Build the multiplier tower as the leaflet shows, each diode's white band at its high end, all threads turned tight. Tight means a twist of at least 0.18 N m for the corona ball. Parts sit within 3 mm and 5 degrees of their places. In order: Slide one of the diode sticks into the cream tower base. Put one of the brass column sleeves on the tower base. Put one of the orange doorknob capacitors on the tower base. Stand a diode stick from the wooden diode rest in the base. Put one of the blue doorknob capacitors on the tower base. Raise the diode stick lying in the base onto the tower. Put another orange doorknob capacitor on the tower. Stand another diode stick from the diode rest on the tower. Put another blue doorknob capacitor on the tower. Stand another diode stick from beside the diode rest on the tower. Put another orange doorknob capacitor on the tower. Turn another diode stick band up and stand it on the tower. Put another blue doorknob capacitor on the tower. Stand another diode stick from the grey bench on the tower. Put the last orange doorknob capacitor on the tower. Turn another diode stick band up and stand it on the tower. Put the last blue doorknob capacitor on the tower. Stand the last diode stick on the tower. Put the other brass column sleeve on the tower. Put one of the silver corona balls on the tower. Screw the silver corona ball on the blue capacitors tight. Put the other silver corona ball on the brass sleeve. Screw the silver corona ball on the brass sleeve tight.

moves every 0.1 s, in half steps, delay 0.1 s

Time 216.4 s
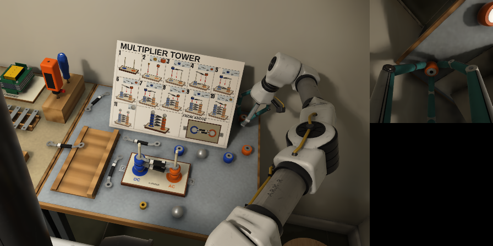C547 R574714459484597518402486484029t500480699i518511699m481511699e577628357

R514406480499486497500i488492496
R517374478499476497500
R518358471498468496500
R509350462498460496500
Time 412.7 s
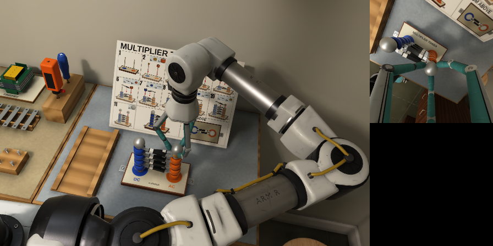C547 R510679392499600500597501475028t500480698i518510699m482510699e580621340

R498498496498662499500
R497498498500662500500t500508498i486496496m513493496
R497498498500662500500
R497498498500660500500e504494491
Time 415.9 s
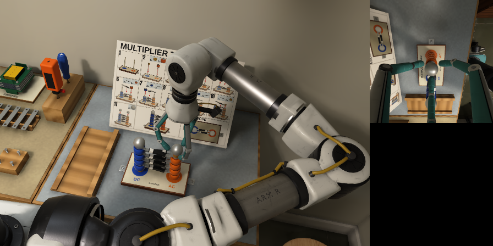C547 R510680392499600500446499416041t500473699i523513699m477514699e580619339

R497498498501340498500e502506497
R498498499500340500500
R498498499500340500500
R497498498500348500500
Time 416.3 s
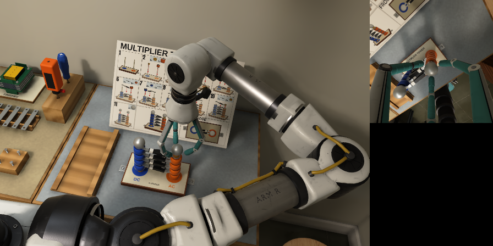C547 R510680392500600500531500405041t500473699i523513699m477514699e580620340

R497498498500390500500
R497498498500436500500
hold
hold
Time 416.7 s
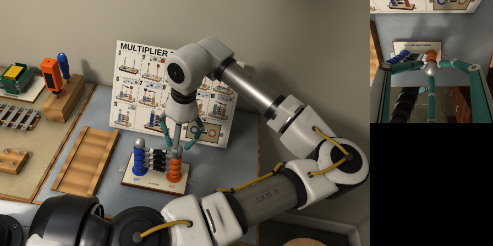C547 R510680392500600500578500437041t500473699i523513699m477514699e579621340

hold
hold
R498496499500498500500t500502500i498499500m502499500e503496492
R498496499500496500500t500504500i496498500m504497500e503496492
R498496499500494500500t500504500e504496491
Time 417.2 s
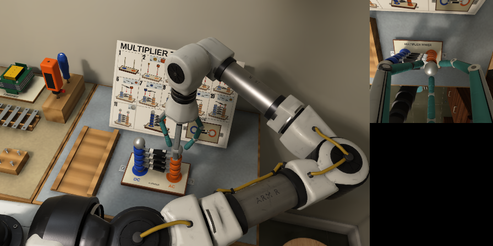C547 R510680392500600500580500439040t500474699i523513699m477513699e580621340

R497496498500502500500t500504500i496498500m504498500
R497498498500542500500t500501500i499499500m502499500
R497498498500590500500t500505499i494496498m507496498
R498498499500626500500t500506498i492496497m508495497
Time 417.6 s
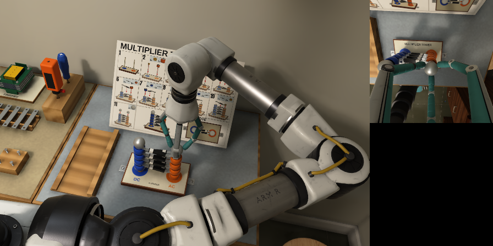C547 R510680392500600500577500437031t500478699i519511699m481511700e580620340

R498498499500644500500t500507498i490497497m508493497e504498491
R498498499500652500500m507491497
R498498499500654500500i491498498
R498498499500654500500m506491497e504496491
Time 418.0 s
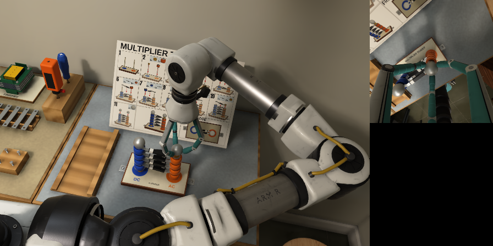C547 R510680392499600500515500401029t500479699i518509698m483512699e580620340

R498498499500654500500i491499498
R498498499498654499500
R497498498498656499500e501492496
R498498496498656499500t500506498i489498497m508491497
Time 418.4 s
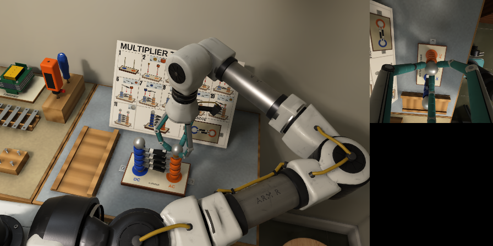C547 R510680392499600500436500423028t500480699i518510699m483511699e580619339

R497498498500656500500t500507498i487497497m509489496
R497498498500654500500t500508498i486497496m510488496
R498498499500646500500e503496492
R498498499500608500500i486498496
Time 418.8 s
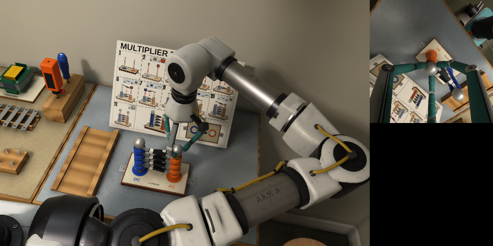C547 R510679392500600500400500498027t500480698i518509699m483511699e580618339

hold
R498498499500528500500
hold
Ri485499496m509487496
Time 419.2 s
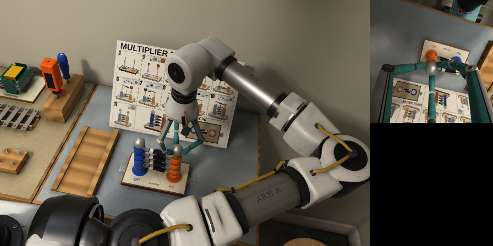C547 R510679392500600500409500542027t500480698i518509699m483511699e580617339

hold
Rt500506498i489499497m507490497
R498498499500498500500t500502499i496500499m502497499
R498498499500496500500t500499500i501500500m499500500
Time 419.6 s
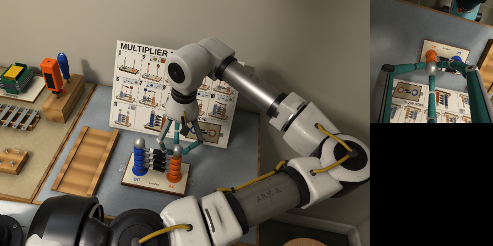C547 R510679392500600500410500543028t500480698i518509699m483511699e580617339

R498498496500494500500t500499500i501501500m499501500
R497498498500486500500t500498500i501501500m498501500
R497498498500450500500t500497500i501501500m498501500
R497498498501410498500i502501500m498501500
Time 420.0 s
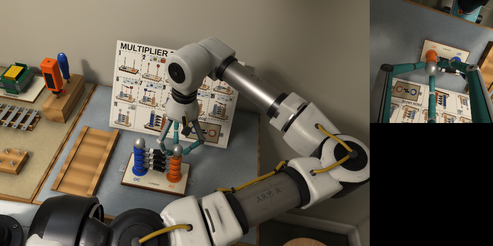C547 R510679392499600500408500538032t500478698i520510699m481513699e580617339

R498498499501378498500i502502500m497501500
R498498499501362498500t500498500i502502500e503506495
R498498499500356500500t500498501m498500501
R497498498500354500500
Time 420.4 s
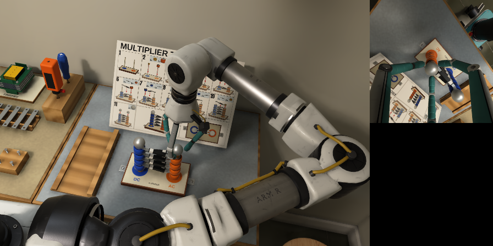C547 R510680392500600500403500475038t500475698i522512699m478514699e580618339

R497498498500354500500t500499501i501501501
R497498498500354500500m499500500e505504493
R498498499500354500500
R498496499500354500500
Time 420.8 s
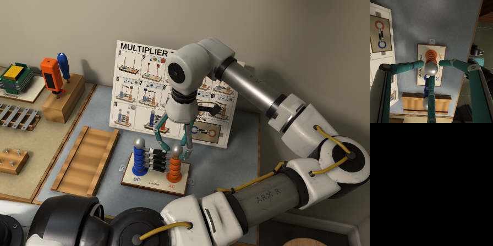C547 R510680392500600500451499413041t500473700i524513700m477514700e580619339

R497498498502354501500
R497498498502354501500
R497498498502354501500e502502494
R498496499501354498500
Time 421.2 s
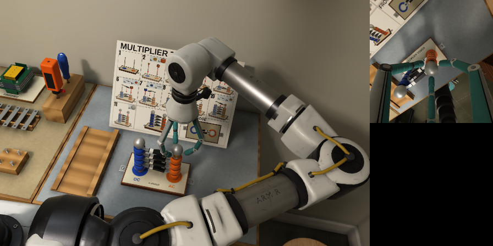C547 R510680392499600500529500404041t500473700i524513700m477514700e580620340

R498496499501354498500
R498498499500360500500
R498498496500398500500
R498498496500442500500
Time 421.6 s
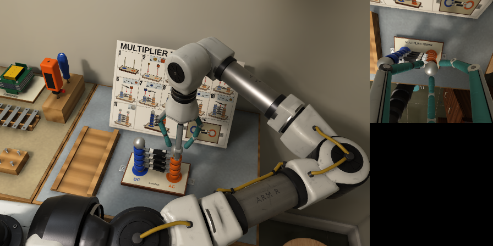C547 R510680392500600500588500453041t500473700i524513700m477514700e580620340

hold
hold
hold
hold
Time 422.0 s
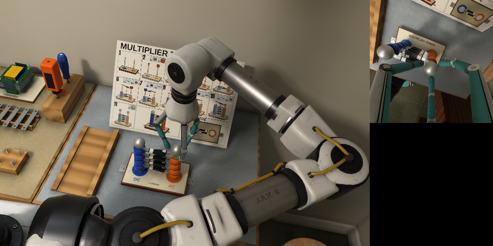C547 R510680392500600500595500468041t500473700i524513700m477514700e580621340

R497498498500498500500t500503500i497498500m503498500
R498498499500496500500t500505500i495497500m505497500
R497498501500494500500t500505500i495497500m505497500
R497498501500494500500t500505500i495497500m505497500
R497498498t500504498i495497498m505497498
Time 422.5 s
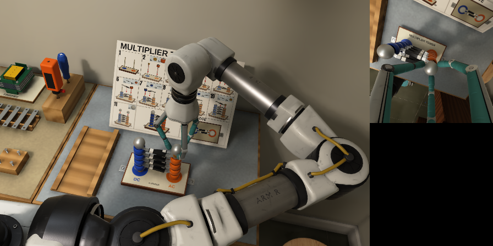C547 R510680392500600500595500470032t500477700i519511700m481511700e580621340

R497498498500502500500t500512496i485491494m515491494
Rt500520493i475486489m525485489
R497498498500510500500t500522492i473484488m527484488
R497498498500526500500t500521493
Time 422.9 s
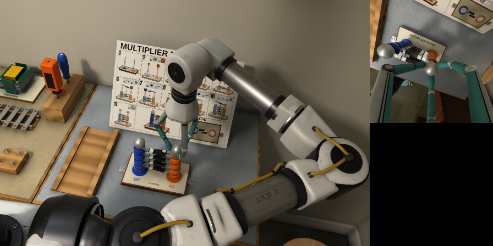C547 R510680392500600500596500471027t500480699i517510699m483510699e580621340

R498498499500546500500t500519494i473484488
R498498499500562500500i472485488
R498498499501568498500m524482489e504492491
R498498499501572498500i470489488m522481489
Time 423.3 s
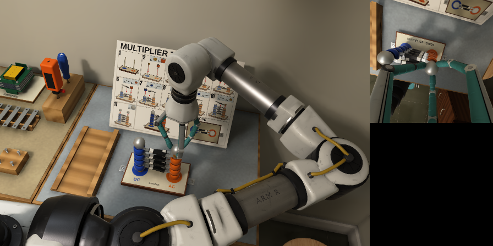C547 R509680392499600499588500452026t500481698i519508699m486512699e580621340

R498498499501568498500
R500498500500550500500i470490488m522480489
R500498500500530500500
hold
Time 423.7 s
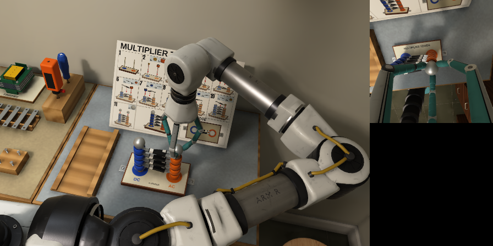C547 R509680392500600500566500425026t500481698i519508699m486512699e580620340

Ri468490488m522479489
hold
hold
R498498499500524500500
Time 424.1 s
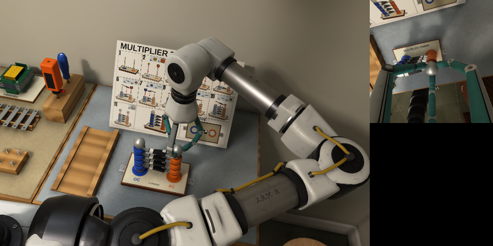C547 R509680392500600500561500421026t500481698i518509699m485511699e580620340

R498498499500548500500
R498498499500568500500
R498498499500572500500t500518495i468491488m522478489
R498498499500556500500i467494488m520476489
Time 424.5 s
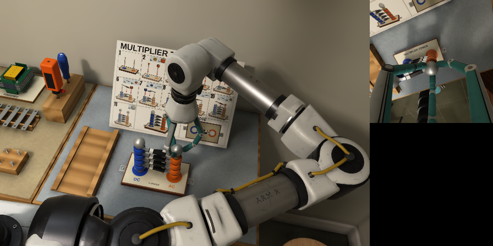C547 R509680392499600500545500411026t500481698i519507699m486513699e580620340

Ri465496488m518474489
Ri466498488m518471488
R497498498t501519494i466500488m517470488
hold
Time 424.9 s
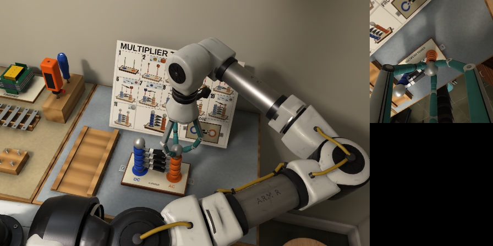C547 R510680392499600500523500403026t500481698i518504699m487515699e580620339

Ri465502488m516468488
R497498498498506499500
R495498497498528499500i465503488m516466488
R495500497500548500500
R495498497500546500500
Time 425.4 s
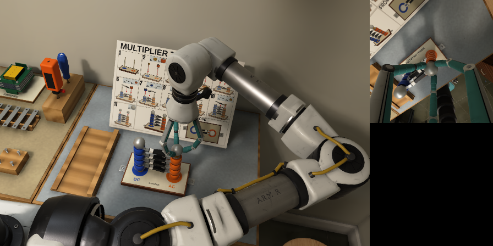C547 R510680392500600500516500401026t500481698i518504699m487515699e580620340

hold
Rt501519495i466506489
Rt501518495
Rt501518495
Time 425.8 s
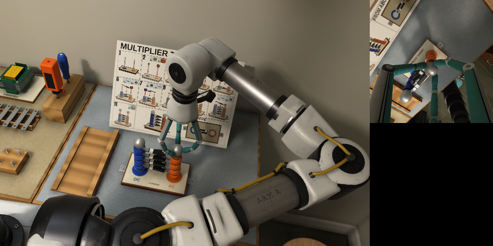C547 R510680392499600500501500400026t500481698i518502698m489517699e580620340

Rt501519494m513464488
Rt501514496i475499492m515476491
R494500498t500505499i491501498m504492498
Rt500499500i500501500m499500500
Ri500502500m498500500
R497496498t500498500i500502500m497500500
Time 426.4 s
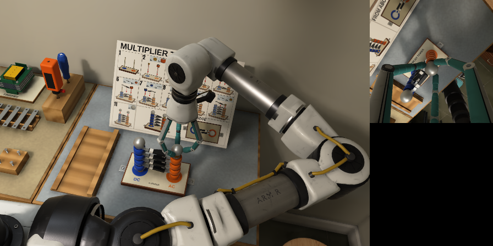C547 R510680392499600500500500400030t500479698i521501699m489519699e580620340

R498484496t500498500i500503500m497500500
R495466494t500494500i504507500m492501500e503486492
R485436480t500488501i510513501m486501501e498474496
R472412464t500484501i513514501m483502501e495464504
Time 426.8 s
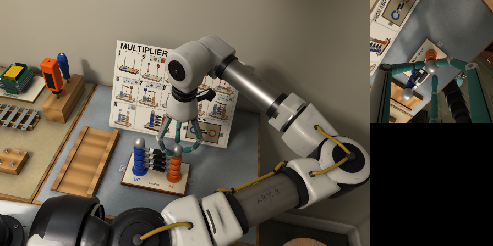C547 R509677392499600500500500400039t500474699i524507699m482519699e580619340

R455402442t500483501i513512501m483504501e489460505
R445410428t500488500i509508500m487504500
R450432435t500495500
R461454447t500499500
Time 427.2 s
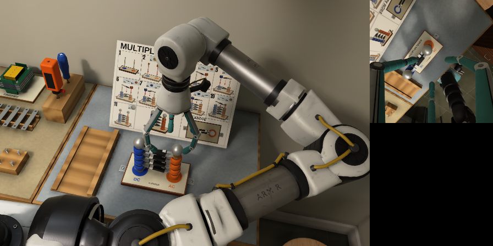C547 R503663383499600500499500400077t500454700i539522700m462523700e578613341

R475474469m499500500
R487488484
hold
hold
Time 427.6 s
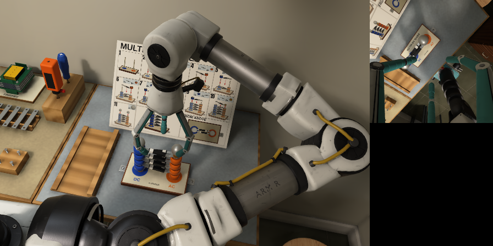C547 R499659378499600500499500400079t500454700i540523700m460523700e576610343

hold
hold
hold
hold
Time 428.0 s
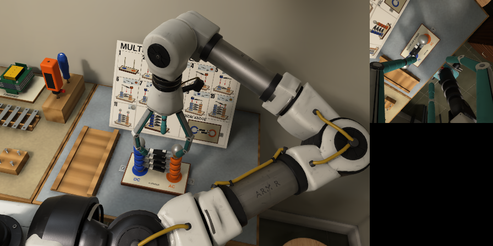C547 R499659378499600500500500400079t500454700i540523700m460523700e576610343

hold
hold
hold
hold
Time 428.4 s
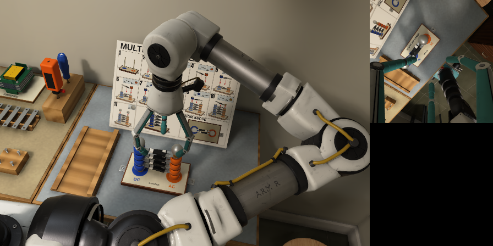C547 R499659378499600500500500400079t500454700i540523700m460523700e577610343

done
